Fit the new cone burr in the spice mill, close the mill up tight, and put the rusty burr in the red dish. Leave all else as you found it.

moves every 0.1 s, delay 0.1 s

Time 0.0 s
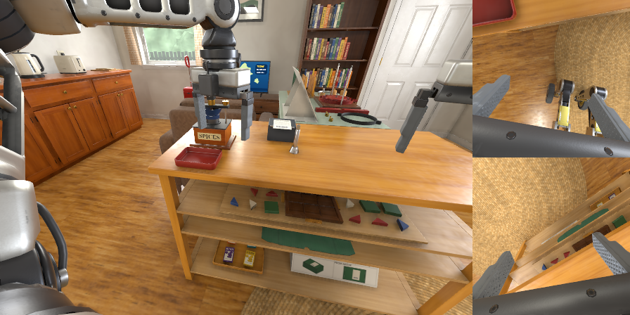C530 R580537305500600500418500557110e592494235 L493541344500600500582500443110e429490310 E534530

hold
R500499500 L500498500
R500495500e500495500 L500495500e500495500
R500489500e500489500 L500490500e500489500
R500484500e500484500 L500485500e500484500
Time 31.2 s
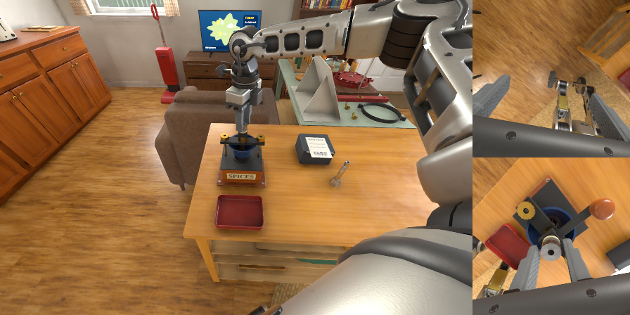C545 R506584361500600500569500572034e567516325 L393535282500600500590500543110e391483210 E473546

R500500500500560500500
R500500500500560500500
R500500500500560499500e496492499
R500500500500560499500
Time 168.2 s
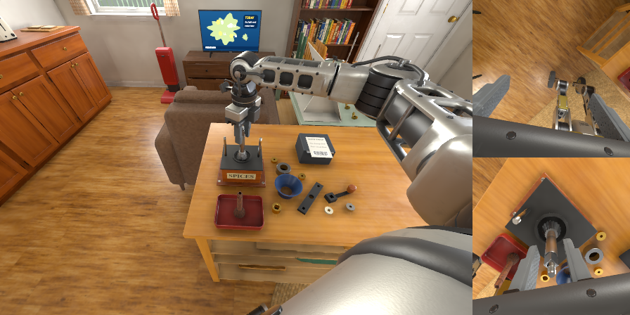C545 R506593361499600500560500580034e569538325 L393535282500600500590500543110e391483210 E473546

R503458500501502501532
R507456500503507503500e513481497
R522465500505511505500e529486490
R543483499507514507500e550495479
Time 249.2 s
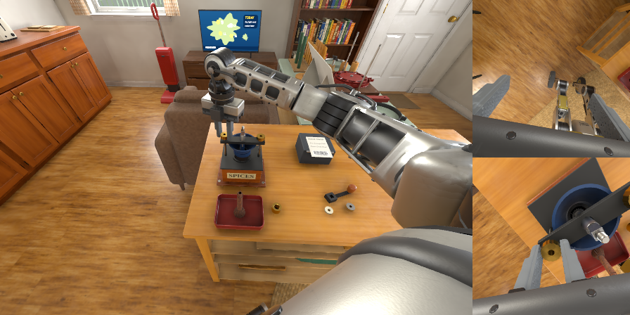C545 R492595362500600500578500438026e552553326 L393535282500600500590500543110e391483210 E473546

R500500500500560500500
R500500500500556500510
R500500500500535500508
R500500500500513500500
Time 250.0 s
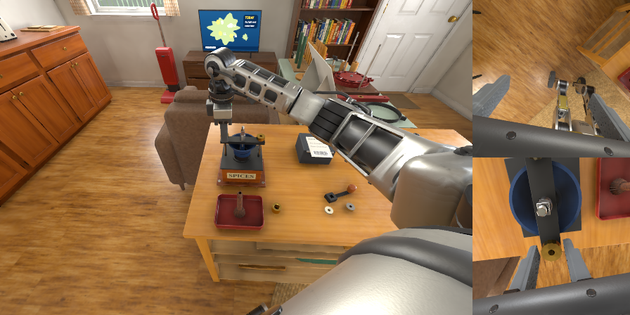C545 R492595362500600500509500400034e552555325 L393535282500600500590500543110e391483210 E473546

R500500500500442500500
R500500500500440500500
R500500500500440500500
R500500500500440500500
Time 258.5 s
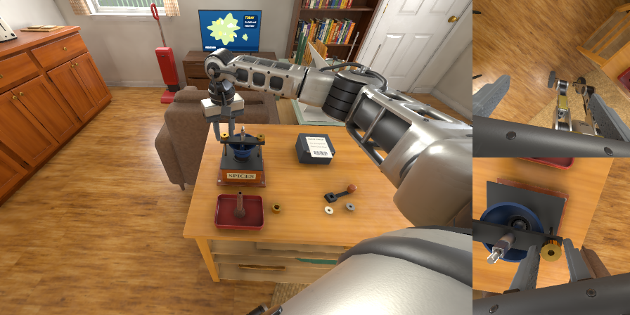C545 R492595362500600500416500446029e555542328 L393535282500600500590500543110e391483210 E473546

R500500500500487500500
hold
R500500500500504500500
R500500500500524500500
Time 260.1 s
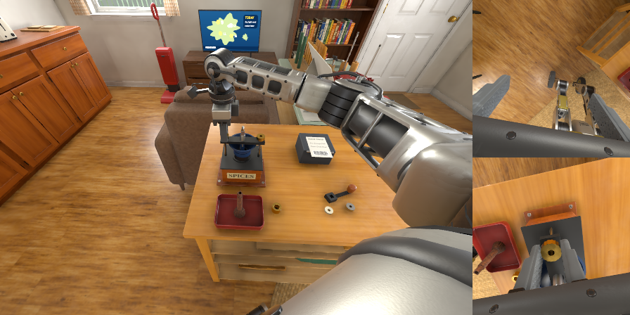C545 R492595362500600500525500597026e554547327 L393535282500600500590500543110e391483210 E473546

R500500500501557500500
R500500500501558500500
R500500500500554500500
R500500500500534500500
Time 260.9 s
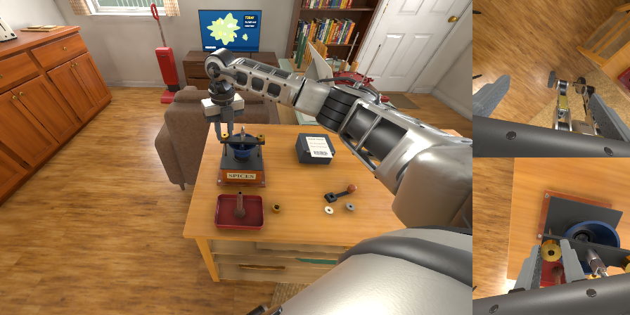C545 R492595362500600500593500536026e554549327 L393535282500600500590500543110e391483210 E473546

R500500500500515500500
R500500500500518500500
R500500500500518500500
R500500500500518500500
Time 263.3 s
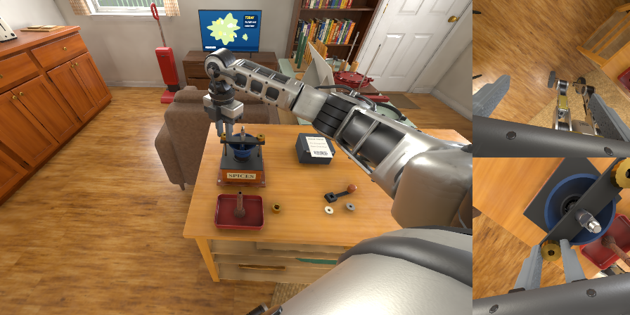C545 R492595362500600500575500433026e553553326 L393535282500600500590500543110e391483210 E473546

R500500500500516500500
R500500500500518500500
R500500500500519500500
R500500500500515500500
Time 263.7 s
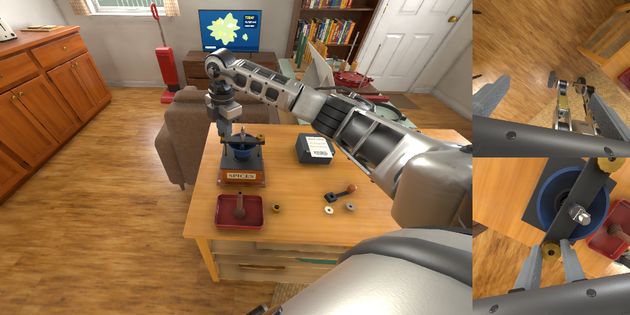C545 R492595362500600500556500417026e552554325 L393535282500600500590500543110e391483210 E473546

R500500500500509500500
R500500500500506500500
R500500500500506500500
R500500500500506500500
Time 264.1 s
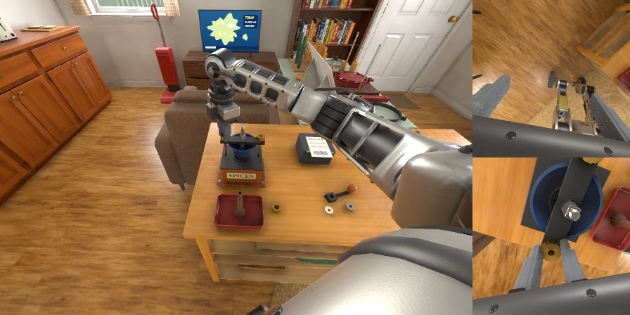C545 R492595362500600500546500411025e552554325 L393535282500600500590500543110e391483210 E473546

R500500500500508500500
R500500500500512500500
R500500500500515500500
R500500500500511500500
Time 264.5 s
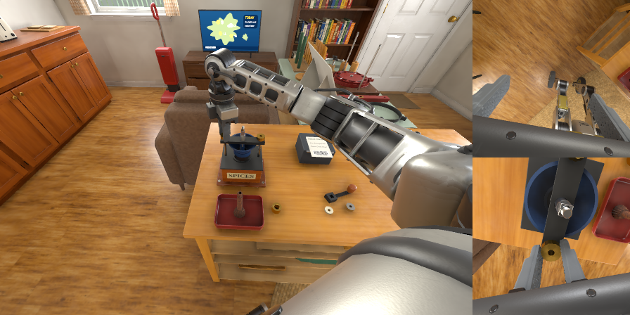C545 R492595362500600500532500405025e552554325 L393535282500600500590500543110e391483210 E473546

R500500500500494500500
hold
R500500500500496500500
hold
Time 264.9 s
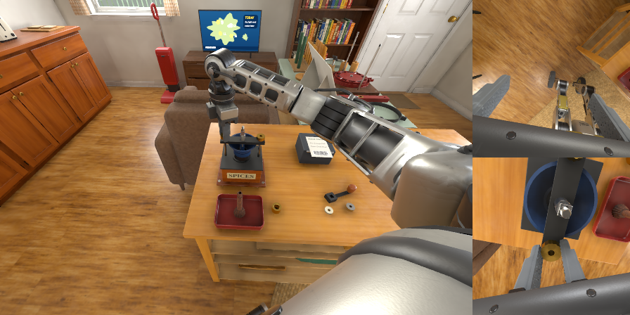C545 R492595362500600500536500407025e552554325 L393535282500600500590500543110e391483210 E473546

hold
R500500500500509500500
R500500500500519500500
R500500500500524500500
R500500500500525500500
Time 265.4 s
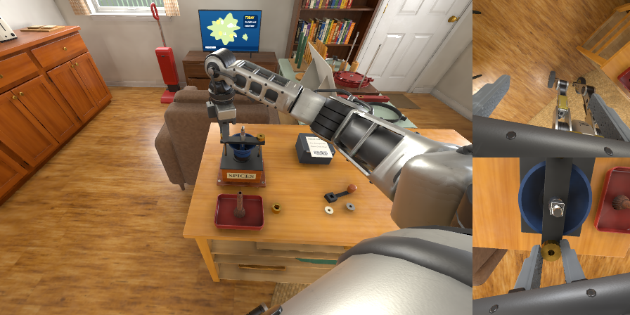C545 R492595362500600500516500401026e552555325 L393535282500600500590500543110e391483210 E473546

R500500500500525500500
R500500500500522500500
R500500500500514500500
hold
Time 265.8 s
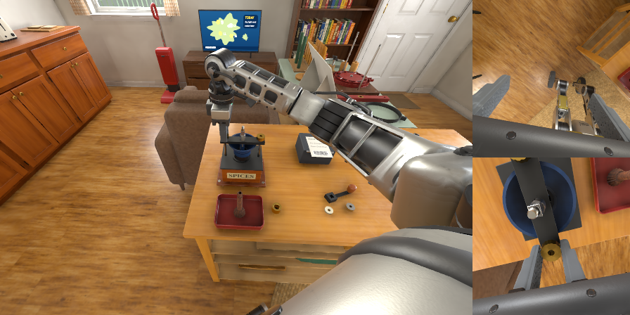C545 R492595362500600500486500401026e551556325 L393535282500600500590500543110e391483210 E473546

hold
R500500500500500500515
hold
hold
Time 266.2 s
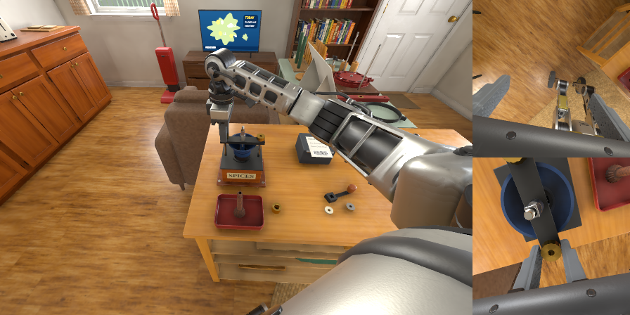C545 R492595362500600500485500401040e551556325 L393535282500600500590500543110e391483210 E473546

hold
R500498500
R500486500
R500473500
R500464500500496500500
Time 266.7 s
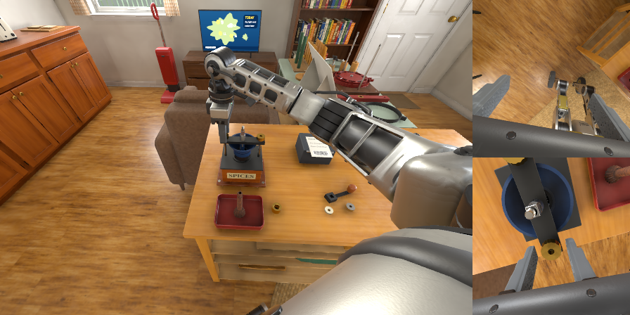C545 R492591362500600500485500401040e551553326 L393535282500600500590500543110e391483210 E473546

R501462500500489500500e501473507
R507466500500474500500e513462507
R517474499500459500500e524458505
R529486499500452500500e536467499
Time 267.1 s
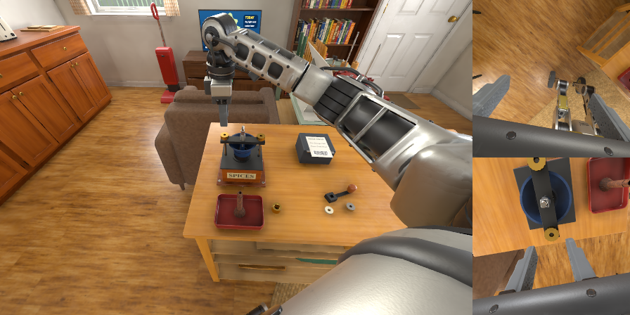C545 R494576362500600500513500401040e556539328 L393535282500600500590500543110e391483210 E473546

R539496498500450500500e539485495
R543500498499449500500e540497491
R543502498499449500500
R537507499500450500500
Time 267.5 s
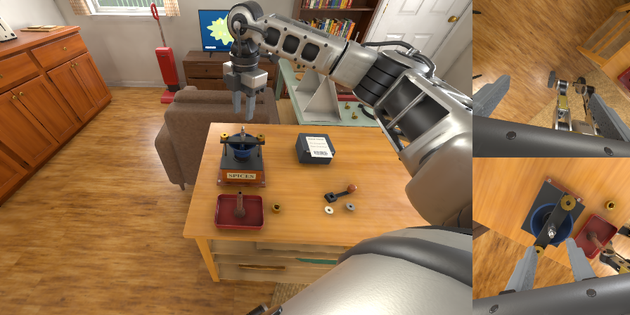C545 R511574361500600500577500437040e573535324 L393535282500600500590500543110e391483210 E473546

R528515499500452500500
R516527499500462499500
R505536500500475499500
R500535500500488500500
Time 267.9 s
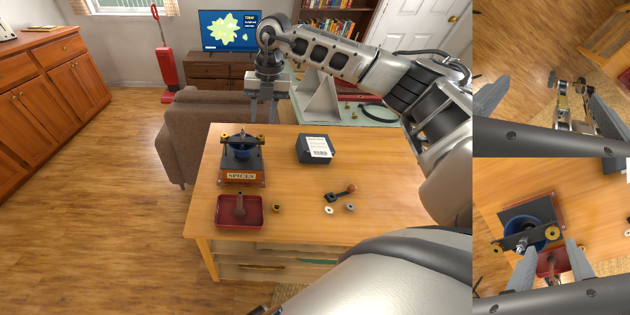C545 R521583361500600500600500494040e580539321 L393535282500600500590500543110e391483210 E473546

R500529500
R500521500
R500514500
R500507500
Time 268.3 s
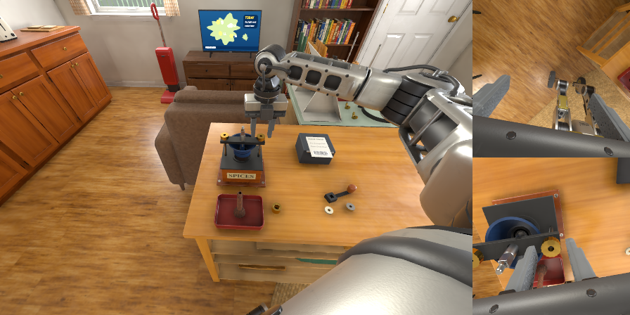C545 R521594361500600500600500500040e581542320 L393535282500600500590500543110e391483210 E473546

R500502500500500500473
hold
hold
hold
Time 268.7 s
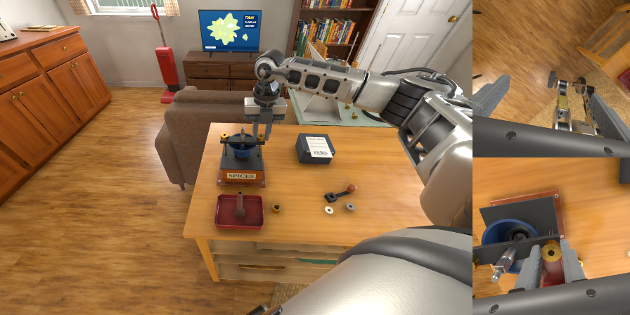C545 R521595361500600500600500500026e581543320 L393535282500600500590500543110e391483210 E473546

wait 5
R499499501
hold
hold
R499499501500508500500
R499499501500515500500
R499499501501518500500
R499499501501518500500
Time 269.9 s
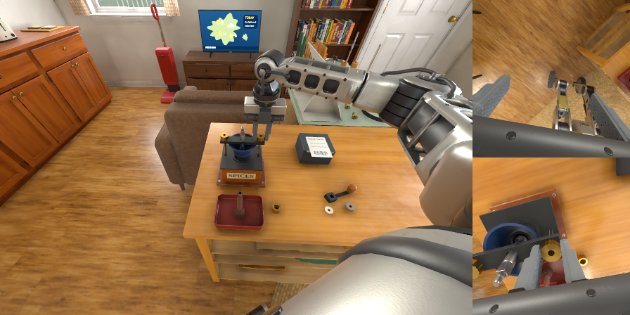C545 R521595361500600500599500484026e580543320 L393535282500600500590500543110e391483210 E473546

R499499501500515500500
R499499501500511500500
R500500500500499500500
hold
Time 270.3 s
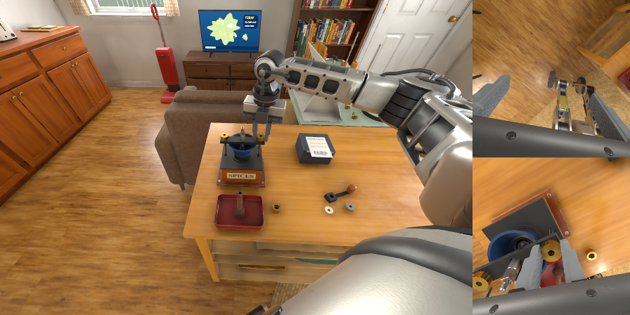C545 R521595361500600500596500473026e581543320 L393535282500600500590500543110e391483210 E473546

hold
hold
hold
R500500500500510500500
R500500500500520500500
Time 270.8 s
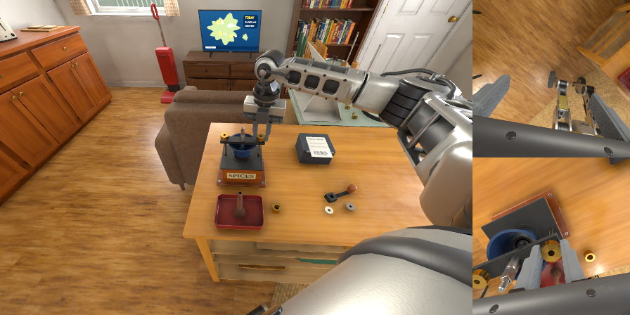C545 R521595361500600500595500470025e581543320 L393535282500600500590500543110e391483210 E473546

R500500500500524500500
R500500500500524500500
R500500500500525500500
R500500500500523500500
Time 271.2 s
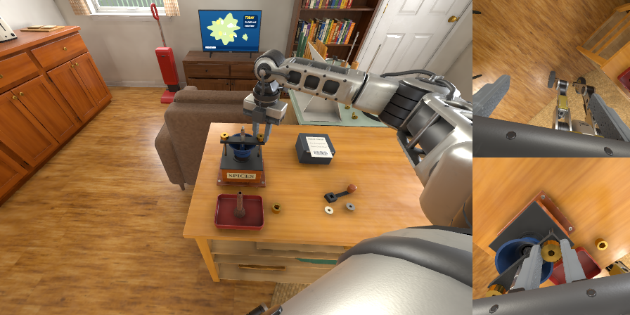C545 R521595361500600500579500439026e581544320 L393535282500600500590500543110e391483210 E473546

R500500500500514500500
R500500500500505500500
hold
hold
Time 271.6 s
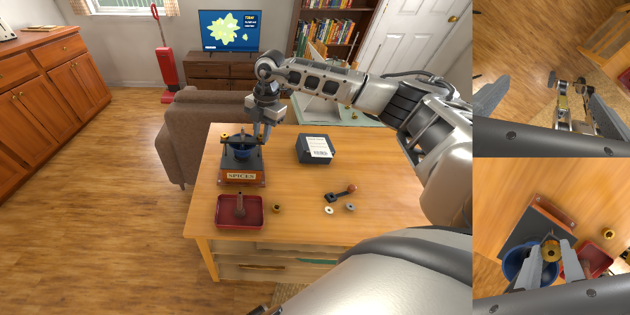C545 R521595361500600500571500429025e581544320 L393535282500600500590500543110e391483210 E473546

hold
hold
R500501500
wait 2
R500501500500510500500
R500501500500519500500
R500501500500523500500
R500501500500525500500
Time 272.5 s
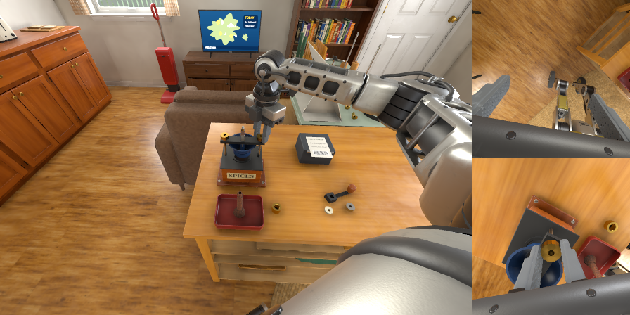C545 R521595361500600500554500416026e581544320 L393535282500600500590500543110e391483210 E473546

R500501500500525500500
R500500500500523500500
R500500500500515500500
hold
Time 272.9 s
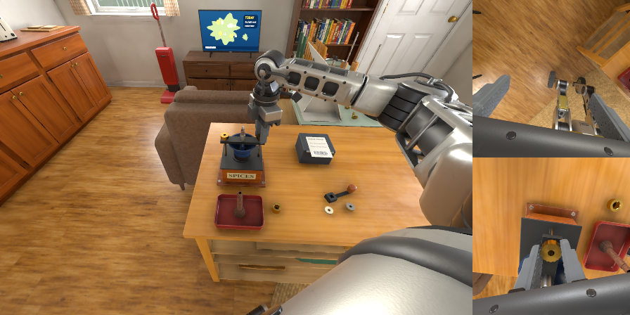C545 R521595360500600500526500404026e581545320 L393535282500600500590500543110e391483210 E473546

hold
R500500500500500500515
hold
hold
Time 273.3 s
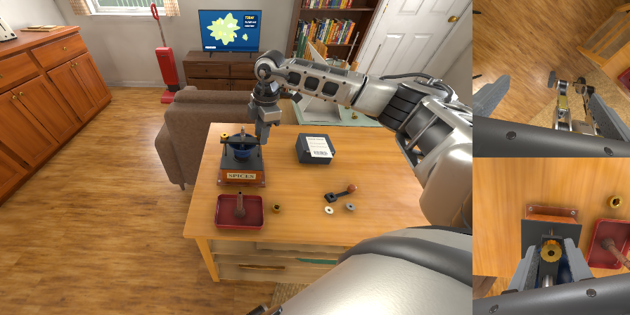C545 R521595360500600500525500403040e580545320 L393535282500600500590500543110e391483210 E473546

hold
R500498500
R500487500
R500474500500499500500
R500464500500497500500
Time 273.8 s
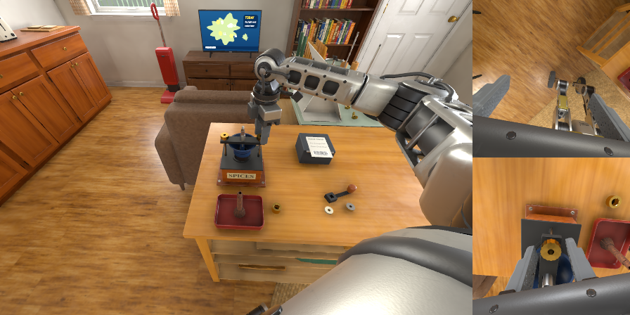C545 R521592360500600500526500403040e580543320 L393535282500600500590500543110e391483210 E473546

R501461498500492500504
R504465488500477500500
R509474474500461499500
R514486460500453500500
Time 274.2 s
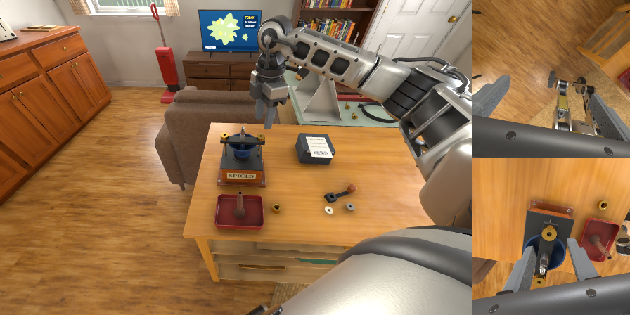C545 R522576357500600500549500413044e583538320 L393535282500600500590500543110e391483210 E473546

R517497450499452500500e531493482
R517505449499451500500
R515511453500451500500
R512519460500451500500
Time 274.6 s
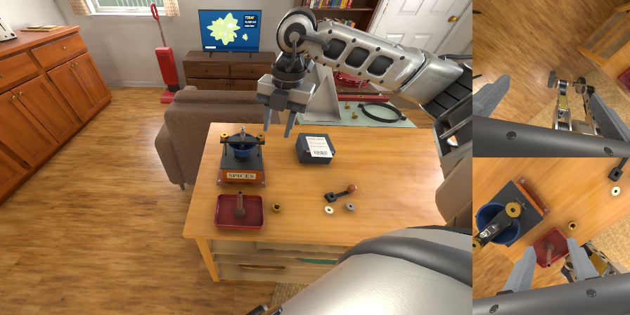C545 R528575336500600501595501468044e596536311 L393534282500600500590500543110e391483210 E473546

R510526467499451499500
R508533475499451499500
R506540482499451500500
R504547489499451500500
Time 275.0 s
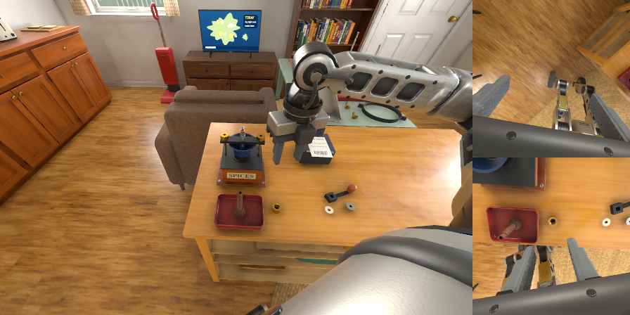C545 R532588323500600500592500540044e602538305 L393534282500600500590500543110e391483210 E473546

R502553495500451500500
R500556499500451500500
R500555500500453500500
R500548500500459500500e494510504
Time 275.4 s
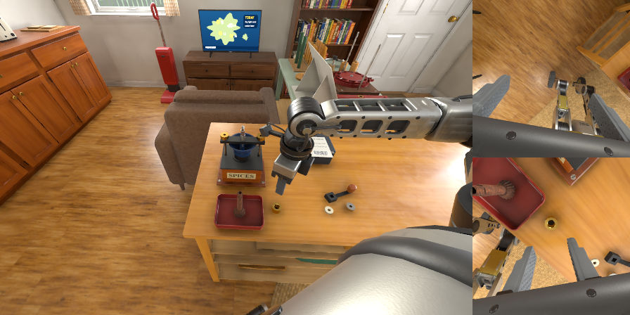C545 R533611321501600500542500591044e601545304 L393534282500600500590500543110e391483210 E473546

R500539500500466501500
R500528500500476501500
R500519499500485500500
R500508501
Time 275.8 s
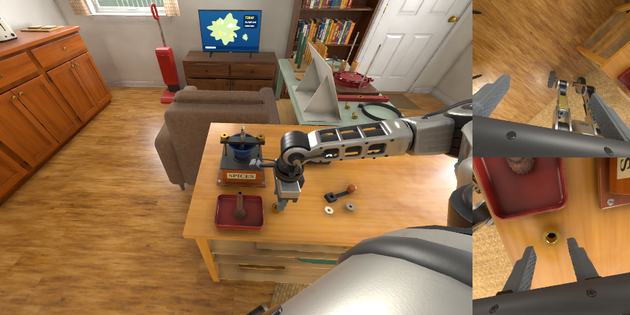C545 R533627321500600500498500600044e599548306 L393535282500600500590500543110e391483210 E473546

R500502500500498500500
hold
hold
R501508500
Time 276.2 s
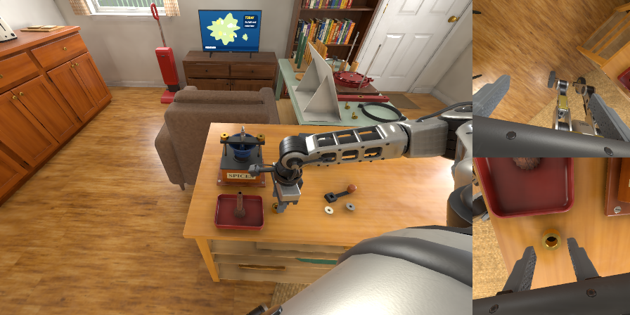C545 R533628321500600500494500600044e599548306 L393535282500600500590500543110e391483210 E473546

R501516500
R500517500
R500514500
R500512500
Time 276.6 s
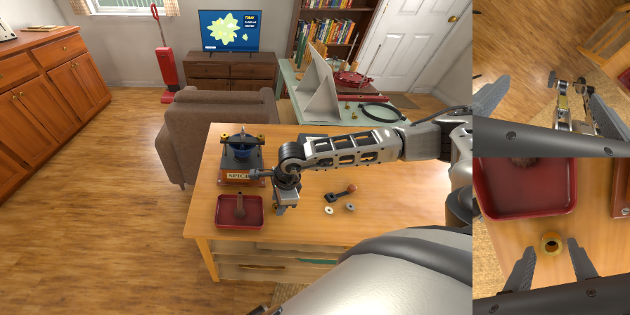C545 R533634321500600500495500600044e598551306 L393535282500600500590500543110e391483210 E473546

R500510500
R500506500
hold
R500500500
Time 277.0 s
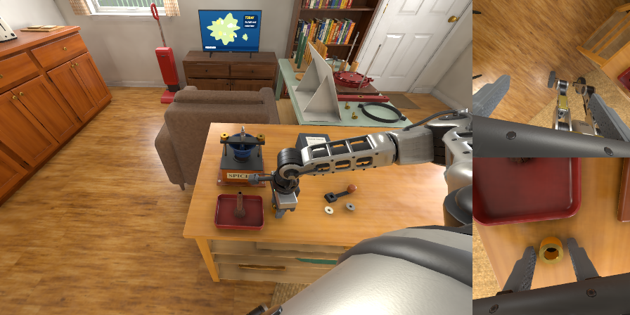C545 R533637321500600500495500600044e597552306 L393535282500600500590500543110e391483210 E473546

R500500500500500500479
hold
hold
hold
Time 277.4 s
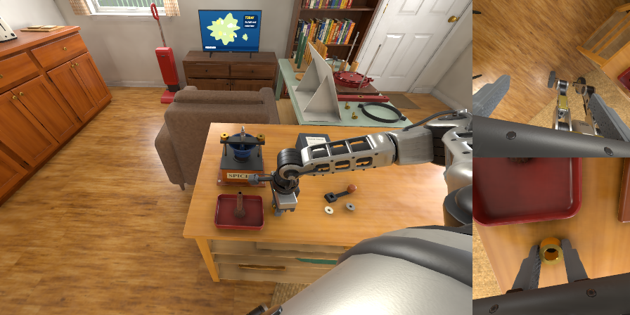C545 R533637321500600500495500600029e597552306 L393535282500600500590500543110e391483210 E473546

hold
R500500500500500500493
R500500500500500500504
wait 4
R500484500
R500467500500501500500
R500450500500502500500
R500439500500502500500
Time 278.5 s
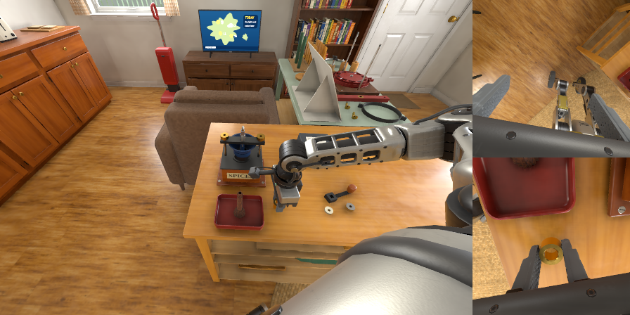C545 R533624321500600500496500600029e600547305 L393535282500600500590500543110e391483210 E473546

R500433500500502500500
R499433501500502499500
R496433506500502499500
R491435513499502500500
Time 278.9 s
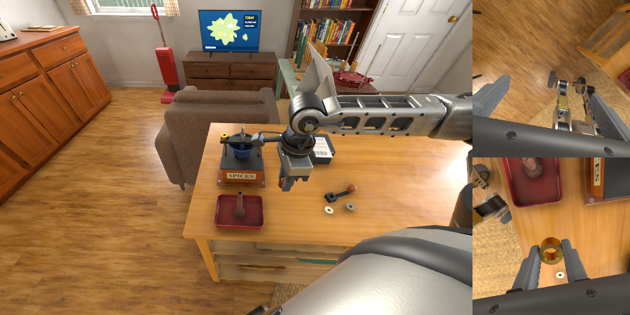C545 R533595322500600501499499600029e602539304 L393535282500600500590500543110e391483210 E473546

R483443525499503500500e480490521
R474453537500503500500
R467469547500503500500
R463483553500502500500
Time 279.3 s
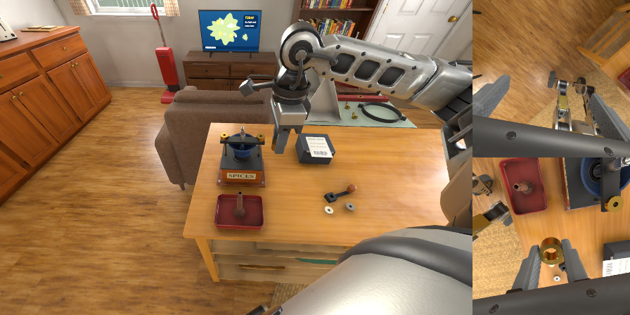C545 R523575337500600500503500600029e590536316 L393535282500600500590500543110e391483210 E473546

R462493556500502500500
R463501553501502500500
R472514540502502500500
R483526526502502500500
